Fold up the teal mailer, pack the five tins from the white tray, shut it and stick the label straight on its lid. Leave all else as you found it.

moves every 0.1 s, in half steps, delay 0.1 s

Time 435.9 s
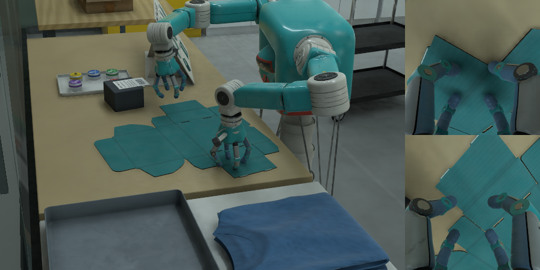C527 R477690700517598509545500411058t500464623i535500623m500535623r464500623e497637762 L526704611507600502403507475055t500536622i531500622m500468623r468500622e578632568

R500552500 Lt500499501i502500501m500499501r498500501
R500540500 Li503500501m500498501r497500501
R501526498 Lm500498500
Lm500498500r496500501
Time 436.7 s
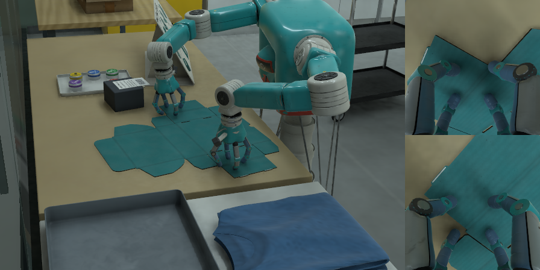C527 R476704700516598509546500411058t500464623i535500623m500535623r466500622e498645761 L526704611507600502403507475056t500536623i531500622m500466623r468500622e578632568

R520502508501502498500r497500502 L509512504
R533502514501506498500e492500531
R546502521501510498500 L511512505
R553504524502512496500 L510512506
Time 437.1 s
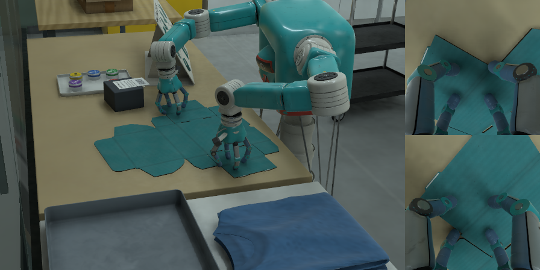C527 R480704701516598508544500410058t500464623i535500623m500535623r463500623e497644765 L526704611507600502404507475057t500536623i531500622m500466623r467500622e578632568

R556506523502514496500 L510512506r496500501
R556506523503516497500r503500501 L510510506
R557506523503516497500r504500501 Li502500501
R557506525502514494500r505500501 L509510506
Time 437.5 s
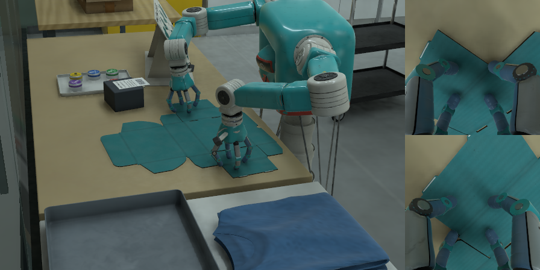C527 R490703706516599506535500406058t500464623i535500623m500535623r460500623e495645774 L526704612507600502403507475057t500536623i533500622m500466623r467500622e578632568

R555506525502514494500 Lt500499500r497500501
R544506520502512494500r506500500
R525506512 L506510502
Rr505500500
